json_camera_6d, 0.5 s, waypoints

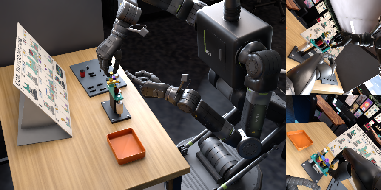R -116 -85 1367, 1 78 62, -75 42 -52, 4, tips 16 34 124, 16 62 125, 6 44 68, -9 40 60, -21 40 55. L -4 -90 1443, -42 -66 62, 90 -25 35, 0, tips 33 -78 95, 28 -110 121, 6 -40 64, -10 -38 59, -22 -38 54. Base. Camera 1798, 0 -78 -62
{"right": {"position": [-0.116, -0.085, 1.367], "rotation": [0.665, 0.461, -0.587, -0.747, 0.419, -0.517], "gripper": 0.004, "thumb": [0.016, 0.034, 0.124], "index": [0.016, 0.062, 0.125], "middle": [0.006, 0.044, 0.068], "ring": [-0.009, 0.040, 0.060], "little": [-0.021, 0.040, 0.055]}, "left": {"position": [-0.004, -0.090, 1.443], "rotation": [0.074, -0.706, -0.704, 0.904, -0.251, 0.347], "gripper": 0.000, "thumb": [0.033, -0.078, 0.095], "index": [0.028, -0.110, 0.121], "middle": [0.006, -0.040, 0.064], "ring": [-0.010, -0.038, 0.059], "little": [-0.022, -0.038, 0.054]}, "base": [0.000, 0.000, 0.000]}

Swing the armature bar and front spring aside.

{"right": {"position": [-0.116, -0.083, 1.366], "rotation": [-0.373, 0.573, -0.730, -0.928, -0.231, 0.293], "gripper": 0.004, "thumb": [0.016, 0.034, 0.124], "index": [0.016, 0.061, 0.125], "middle": [0.006, 0.044, 0.068], "ring": [-0.009, 0.040, 0.061], "little": [-0.021, 0.040, 0.055]}, "left": {"position": [-0.004, -0.090, 1.442], "rotation": [0.073, -0.706, -0.705, 0.904, -0.252, 0.346], "gripper": 0.000, "thumb": [0.033, -0.078, 0.095], "index": [0.028, -0.110, 0.121], "middle": [0.006, -0.040, 0.064], "ring": [-0.010, -0.037, 0.059], "little": [-0.022, -0.038, 0.054]}, "base": [0.000, 0.000, 0.000]}
